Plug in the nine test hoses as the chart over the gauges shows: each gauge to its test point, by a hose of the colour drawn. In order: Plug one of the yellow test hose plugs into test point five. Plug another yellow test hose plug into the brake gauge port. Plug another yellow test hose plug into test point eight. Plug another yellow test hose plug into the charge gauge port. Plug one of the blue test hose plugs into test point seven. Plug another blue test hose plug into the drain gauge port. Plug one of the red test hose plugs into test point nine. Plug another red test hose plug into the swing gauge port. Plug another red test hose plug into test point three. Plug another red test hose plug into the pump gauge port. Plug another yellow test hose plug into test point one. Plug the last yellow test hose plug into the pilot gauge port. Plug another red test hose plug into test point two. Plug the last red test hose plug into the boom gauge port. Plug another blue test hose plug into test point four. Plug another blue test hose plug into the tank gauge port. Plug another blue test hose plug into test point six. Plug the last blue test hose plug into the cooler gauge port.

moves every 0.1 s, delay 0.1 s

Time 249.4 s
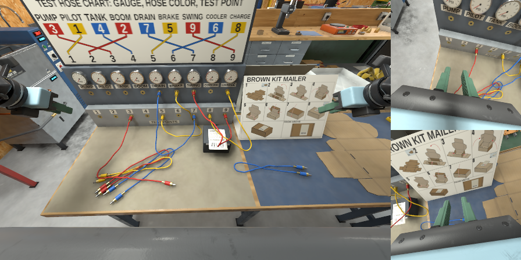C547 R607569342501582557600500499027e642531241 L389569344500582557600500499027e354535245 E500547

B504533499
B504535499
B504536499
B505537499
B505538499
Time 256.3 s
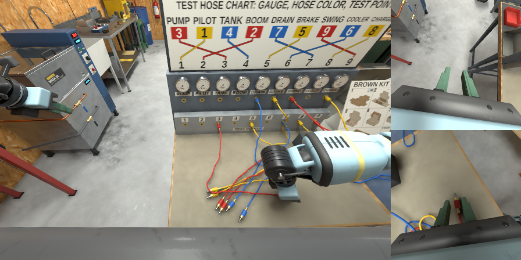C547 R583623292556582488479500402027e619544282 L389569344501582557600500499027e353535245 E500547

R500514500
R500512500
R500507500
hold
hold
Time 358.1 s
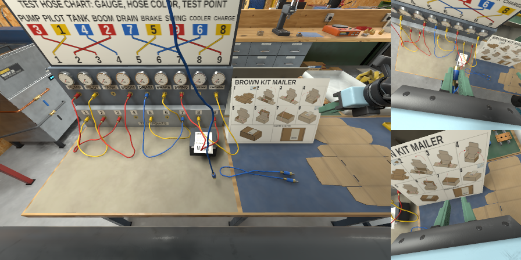C547 R608569342500582557600500499027e641535242 L490498334500595531600500500014e429474276 E500547

L531516502501500500500
L516511502e508508507
L503504503502500499500e498506507
L489500509503500499500
L480498514505500500500
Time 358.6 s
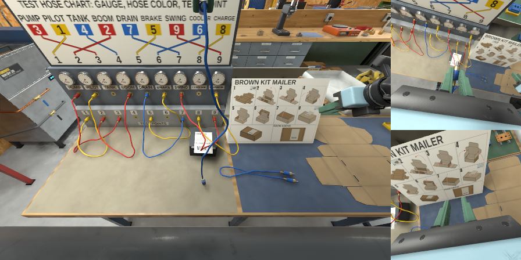C547 R608569342500582557600500499027e641534242 L501503335500594533600500500014e439477280 E500547

L475497518506500500500
L472497519507500500500
L469501517507500501500
L467507513506500501500
L466518504504500500500
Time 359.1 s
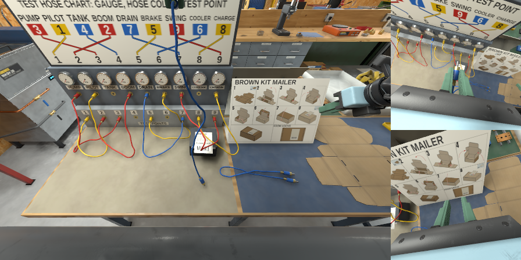C547 R608569342500582557600500499027e641534242 L486503345500590544600500500014e427478280 E500547

L466527495502500500500e454513500
L468532489501500500500e455516500
L470535487e459515496
L471536486e462514493
L471538485e463516492
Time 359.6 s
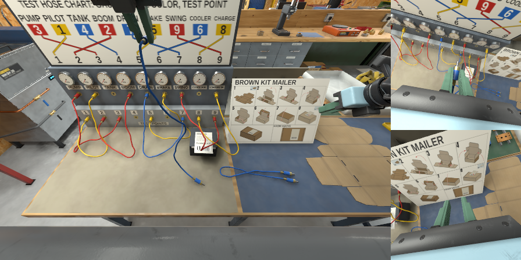C547 R608569342500582557600500499027e641534242 L469519341500588548600500500014e404484279 E500547

L476541479e467515491
L482548474500500500500e471516492
L488550473501500500500e476516494
L491554475501500500500e480517498
L494557482502500500500e486518504
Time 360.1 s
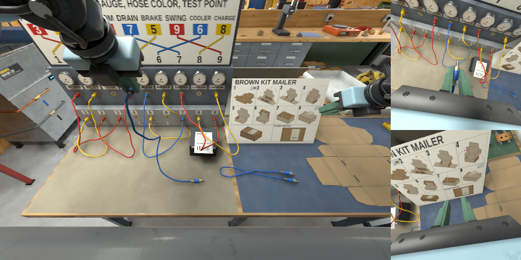C547 R608569342500582557600500499027e641534242 L458544329500587549600500500014e387492275 E500547

L494560490503500500500e492521510
L493561500502500500500e496523514
L493558510502501500500
L491556520502501500500
L488552529503500500500
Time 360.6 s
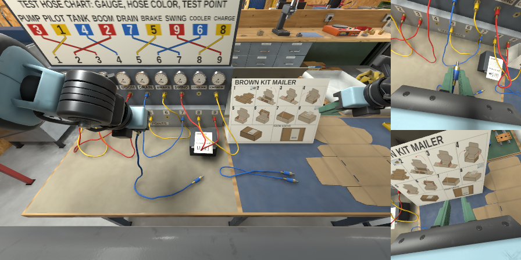C547 R608569342500582557600500499027e641534242 L454577329500585553600500500014e383505282 E500547

L484548536e498528512
L481543540502500500500
L477537544502500500500e494533506
L473533546502500500500e492533503
L468528546502500500500e494525501
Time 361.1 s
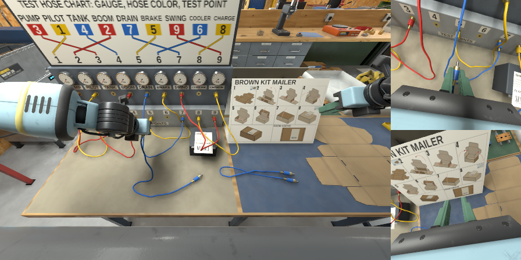C547 R608569342500582557600500499027e641534242 L444601349500583555600500500014e382522288 E500547

L465523546e499515502
L464519542e497517500
L466514536e496519499
L471510527
L479504519
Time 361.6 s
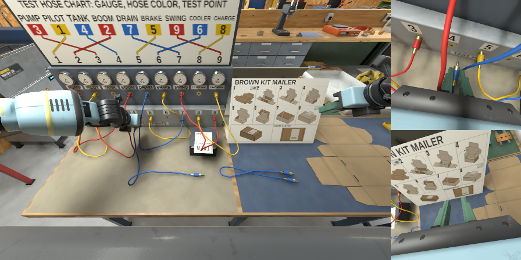C547 R608569342500582557600500499027e641534242 L427613371500583556600500500014e380533289 E500547

L490501509
L497500503
hold
hold
hold
